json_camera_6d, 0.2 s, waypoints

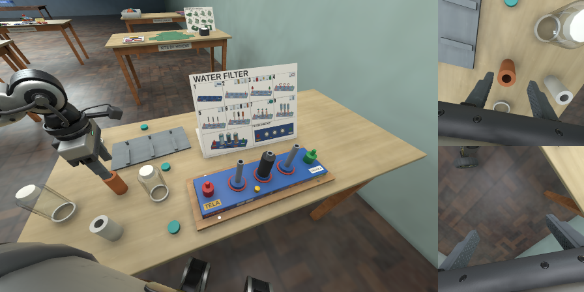R 491 100 230, 0 69 72, 17 -71 68, 110. L -305 52 410, 1 69 72, 43 65 -63, 56. Base. Head 15 46. Camera 463, 0 -70 -72
{"right": {"position": [0.491, 0.100, 0.230], "rotation": [-0.985, -0.127, 0.117, 0.173, -0.711, 0.682], "gripper": 0.110}, "left": {"position": [-0.305, 0.052, 0.410], "rotation": [0.903, -0.312, 0.294, 0.429, 0.648, -0.629], "gripper": 0.056}, "base": [0.000, 0.000, 0.000], "head": [0.259, 0.800]}

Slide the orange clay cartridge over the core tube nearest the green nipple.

{"right": {"position": [0.491, 0.100, 0.230], "rotation": [-0.985, -0.127, 0.117, 0.172, -0.711, 0.682], "gripper": 0.110}, "left": {"position": [-0.321, 0.063, 0.420], "rotation": [0.903, -0.308, 0.298, 0.429, 0.650, -0.627], "gripper": 0.056}, "base": [0.000, 0.000, 0.000], "head": [0.258, 0.799]}
